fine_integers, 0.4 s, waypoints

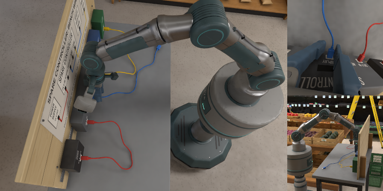R 692 112 931, 0 19 -98, -1 98 19, 28. Base. Camera 548 491 1801, -5 -43 -90, -99 -6 8
69208,11214,93112,-110,31236,3004,2781,0,0,0

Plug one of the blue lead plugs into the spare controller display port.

69152,11022,94697,-32,31255,3000,2781,0,11,1
